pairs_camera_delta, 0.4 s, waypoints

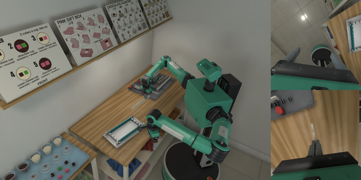R 99 75 1966, 0 81 59, 75 39 -53, 3. L 102 320 1279, -2 81 59, -25 -57 78, 110. Base. Camera 1329, 2 -81 -59

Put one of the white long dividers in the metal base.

R: position x=-51 y=+82 z=-115 rotation rx=+0.0 ry=+1.5 rz=+1.7 grip=-3 | L: position x=+0 y=+1 z=+0 rotation rx=+0.1 ry=+0.0 rz=+0.0 | base forward=+0 left=+0 turn_left=+0.0
